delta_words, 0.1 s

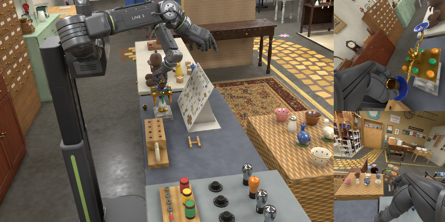R 107 338 1118, 17 87 45, 94 0 -35, 53, tips 12 -5 104, 12 84 105, 5 37 62, -8 34 55, -18 33 50. L -78 701 1683, 1 100 -1, 91 -1 -42, 21, tips 15 -22 105, 20 -56 106, 5 -54 105, -9 -36 47, -18 -35 43. Base. Camera 961, -3 46 89, 100 7 0

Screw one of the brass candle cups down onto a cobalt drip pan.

R right 0 tipaway 0 open 1t500500500i499499500m500500499l500501499 L up 1 away 1 tipaway 1 cw 33 close 15t498477491i498512497m500508497r500501500l501501501 B500500500
